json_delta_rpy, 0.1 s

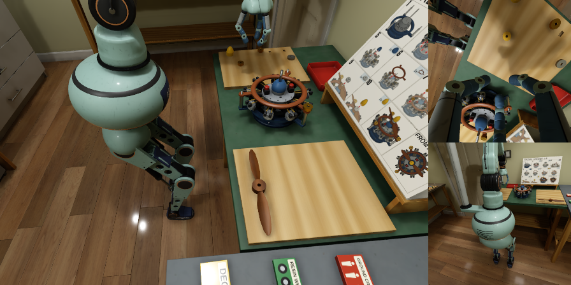R 383 33 961, -1 -1 -100, 100 0 -1, 39, tips 0 -27 147, 24 14 146, -23 14 147. Base. Camera 194 -765 1342, 3 67 -74, 100 -8 -4

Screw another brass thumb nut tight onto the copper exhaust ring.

{"arm": {"position": {"x": -6.1, "y": 20.8, "z": -16.8}, "rotation": {"roll": 0.0, "pitch": 0.1, "yaw": 6.9}}}
